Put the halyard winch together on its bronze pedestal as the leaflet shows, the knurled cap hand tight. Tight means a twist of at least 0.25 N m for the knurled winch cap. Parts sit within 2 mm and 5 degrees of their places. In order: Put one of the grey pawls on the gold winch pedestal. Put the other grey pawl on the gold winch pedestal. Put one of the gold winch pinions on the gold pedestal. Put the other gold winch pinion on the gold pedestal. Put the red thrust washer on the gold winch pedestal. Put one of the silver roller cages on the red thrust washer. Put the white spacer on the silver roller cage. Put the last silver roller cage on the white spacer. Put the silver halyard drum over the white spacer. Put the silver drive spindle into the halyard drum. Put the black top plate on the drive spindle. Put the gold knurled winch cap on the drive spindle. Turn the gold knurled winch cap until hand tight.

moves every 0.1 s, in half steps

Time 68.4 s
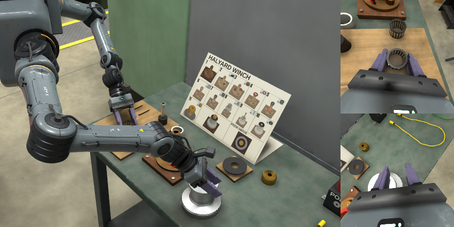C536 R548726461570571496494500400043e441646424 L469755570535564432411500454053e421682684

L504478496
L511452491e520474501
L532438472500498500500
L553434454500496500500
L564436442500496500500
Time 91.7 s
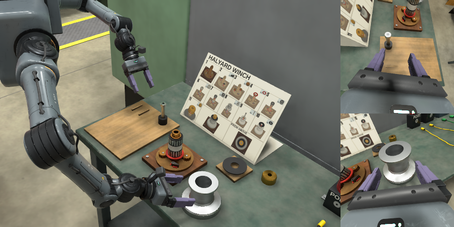C536 R525742473587538532534500406094e439651424 L483726599540569440417500444064e409669697

L457500593502502502500
R500500500 L460500587
L469500570502500502500
L479500547
L490500521
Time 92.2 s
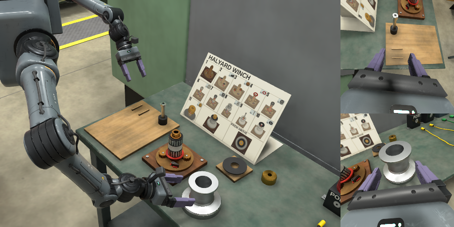C536 R525742473587538532534501406094e439651424 L475726619539570441417500445064e390661704

L498502506
hold
L500500500
R502500502
R516506507
R531512512
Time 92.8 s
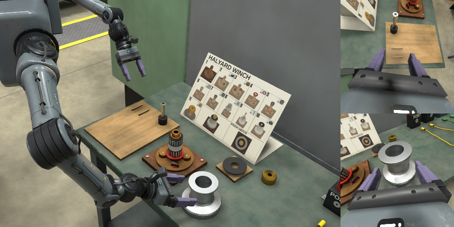C536 R528743474587538532534500406094e441652424 L474726619539570441417500445064e389661704

R539514515
R539516515498500500500e529520516
R537516515e523520514
R533518512
R531512512
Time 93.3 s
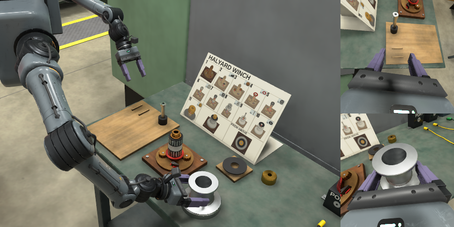C536 R538747478587538531534500406094e449657428 L474726619539571441417500445064e389661704

R525510510
R514508505
R504504500
hold
R500498500500500500460
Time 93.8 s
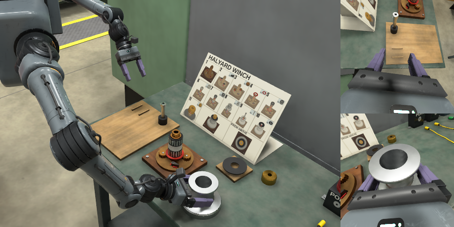C536 R541748478587538531534500406094e452658430 L474726619539570441417500445064e389661704

R500498500500500500460
R500500500500500500460
hold
R500500500500500500460
R500500500500500500460
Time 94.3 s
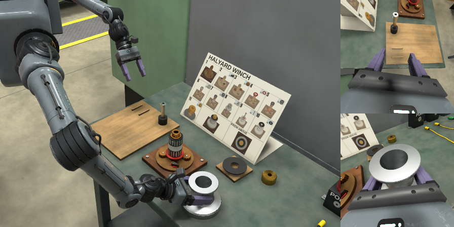C536 R541748479587538531534500406078e452658430 L475726619539570441417500445064e389661704

R500500500500500500490
R500500500500500500490
R500500500500500500490
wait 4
R500476502
R498448506500496500500
R494418526502486496500
R487402545502474496500
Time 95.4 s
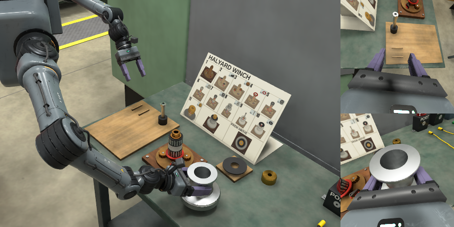C536 R539737483584539538541500409078e446653426 L474726619539570441417500445064e389661705

R480394559502466496500
R475396564502464496500
R475400566502464496500
R475406566502462496500
R473420566500462496500
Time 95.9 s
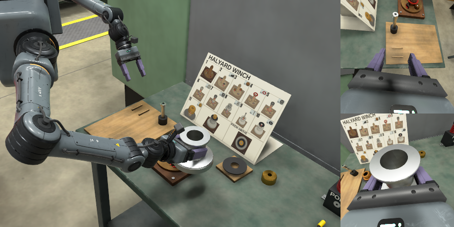C536 R531713500566539564570500428078e432645421 L474726619539570441417500445064e389661704

R471438564502462498500
R471456564502462498500
R471468564502462498500
R471480566502462498500
R471488564502464498500
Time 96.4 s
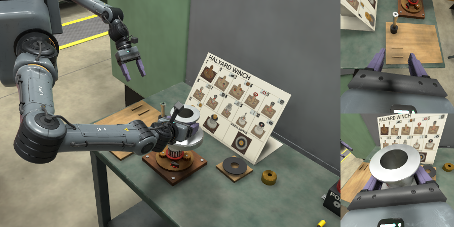C536 R522705518539538584591500458078e435645422 L474726619539571441417500445064e389661704

R471492562502464498500
R472496556502466498500
R479506541502474498500
R488516523502484498500
R495510510
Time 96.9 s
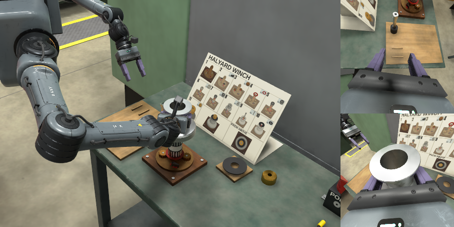C536 R516708530518538591598500481078e446648426 L474726619539571441417500445064e389661704

R500500502
hold
hold
hold
hold
R502494498
hold
R502494498
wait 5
R502514498
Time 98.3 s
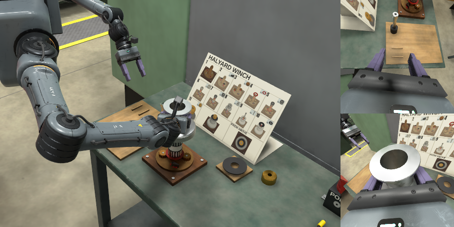C536 R517708530518537591598499481078e446648426 L474726619539571441417500445064e389661704

R502532498
R500542500
R500540500
R500528498e516504507
R500518498
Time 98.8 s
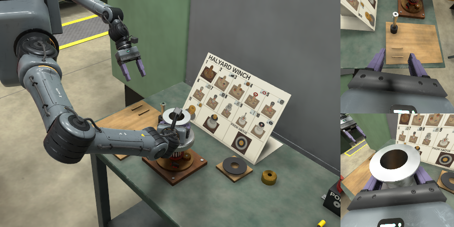C536 R516719530518538591598500481078e450650428 L474726619539571441417500445064e389661704

R504514498
R500522498
R500530500
R502538498
R500540498
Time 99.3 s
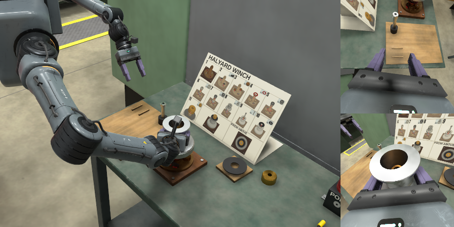C536 R517728530518537591598500481078e453653430 L474726619539571441417500445064e389661704

R502540498
R500542500
R500540498
R502530498
R502520498
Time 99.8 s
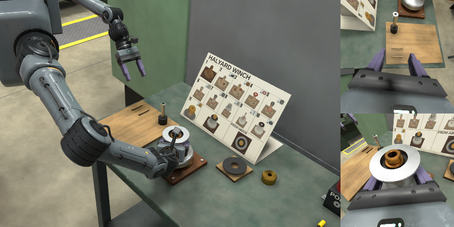C536 R517740530518537591598500481078e458658434 L474726619539571441417500445064e389661704

R500508498
hold
hold
R502498500500500500516
hold
hold
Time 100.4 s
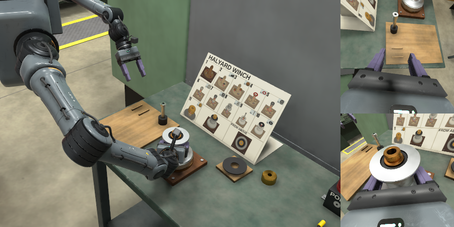C536 R517741530518538591598500481078e458659434 L474726619539570441417500445064e389661704

hold
hold
hold
hold
hold
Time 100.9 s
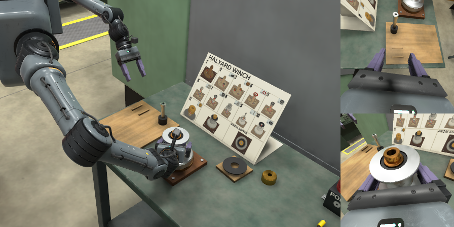C536 R517740530518537591598499481094e458659434 L475726619539570441417500445064e389661704

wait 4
R498502500
hold
hold
hold
R495490480 L517498483500496498474
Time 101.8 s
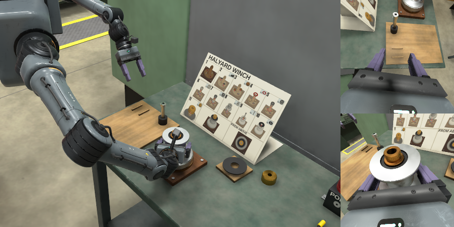C536 R516741530518538591598500481094e458659434 L475726619539570441417500445064e389661704

R491482457 L535496462498490498500
R492476439 L553496438496486498500
R493472433500502500500 L565496426496482496500
R503474428498512504500 L572494423496478494500
R515478425495524508500 L570492421494478496500
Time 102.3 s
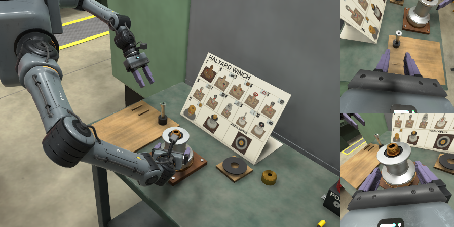C536 R515734514522539590597500476094e448652427 L489725602549567445425501434038e406670698

R525484436493530508500 L570496423494480496500
R532488450493534508500 L565502428496482496500
R535492458493536508500 L546514451498486496500e551524458
R535494458493536510500 L526526474
R533494458493536510500 L511520491500498500500
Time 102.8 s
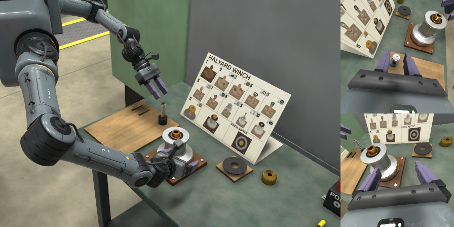C536 R523731499545547576584506447094e438647423 L504727586559564450435501424038e422679686

R533494458493536508500
R533494456493536508500
R531494456493536510500 L500500502
R531492456493536510500
R533492456493536508500
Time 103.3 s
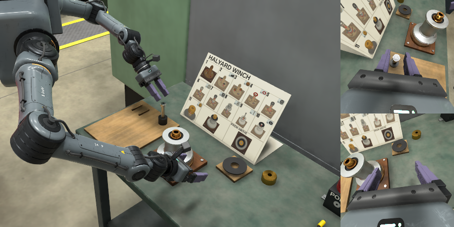C536 R532729487563555554560508421094e434645421 L504728586559564450435500424038e422679685

R533494456493536508500
R531494456491536509500
R529494456491536509500
R529492456493534508500
R529492456493536508500
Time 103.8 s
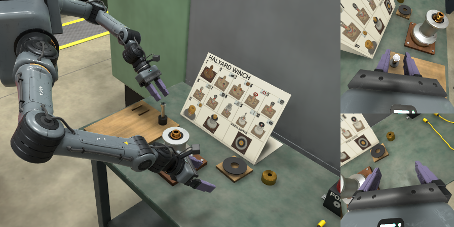C536 R541728474573564526530506405094e434644422 L504728586559564450435500424038e422679685

R527494454493536510500
R527494456493534510500
R525494458493534510500
R520494467493528508500
R514496477496518504500
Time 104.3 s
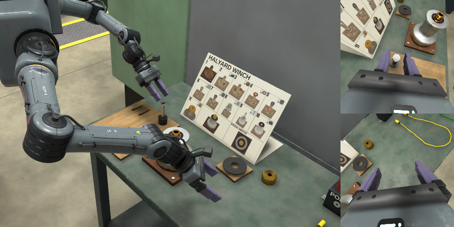C536 R547726463571570500498501400094e440646423 L504728586559564450435500424038e422679685

R507498488498508502500
hold
R500500500
hold
L500502500
L504514494
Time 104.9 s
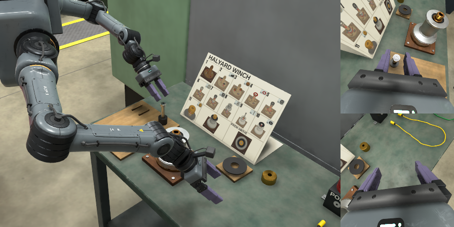C536 R548726461571571496495500400094e441646424 L504728586559564450435500424038e422679685

L507526490
L507528490500498500500
L507524492
L504516498
hold
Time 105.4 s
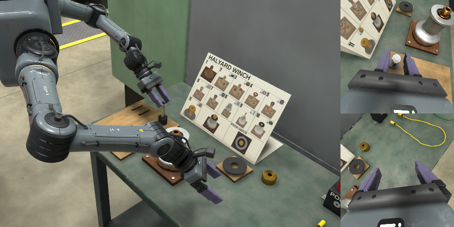C536 R548726461571571496495500400094e441646424 L506734584559564451436500423038e423682682

hold
L500500500500500500462
hold
hold
hold
hold
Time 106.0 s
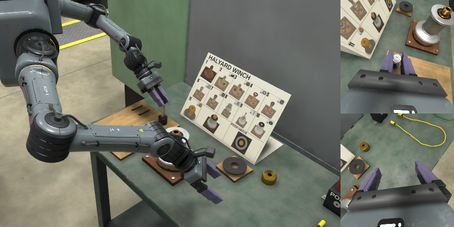C536 R548726461571571496495500400094e441646424 L506734584559564451436500423023e423682683

hold
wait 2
L500476500
L500452498
L505438486500502500500
L508434471500504500500
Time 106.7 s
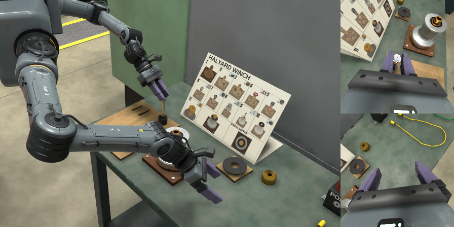C536 R548726461571571496495500400094e441646424 L506724582558564450435500424023e426679683

L512432443500508500500
L518438421500512500500
L521440409500512500500
L521440409500512500500
L518438411498512500500
